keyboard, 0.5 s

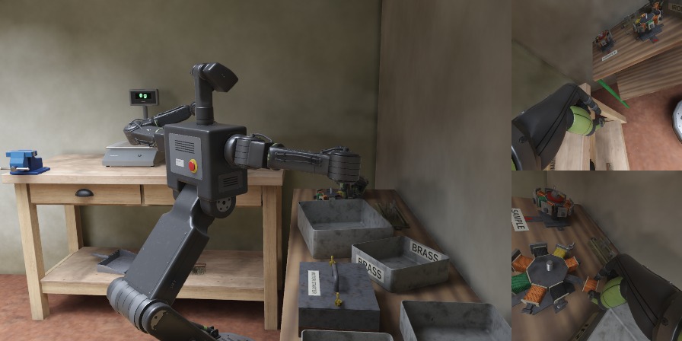R 352 478 1667, -8 98 18, 87 -2 49, 9, tips 15 31 124, 15 63 125, 7 45 63, -10 43 56, -22 41 51. L -157 340 2030, 1 100 0, -98 1 -21, 0, tips 15 -36 124, 16 -58 125, 6 -43 75, -10 -40 66, -21 -39 59. Base. Camera 562, 0 21 98, 100 2 0

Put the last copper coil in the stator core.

R> a3 w3 x9
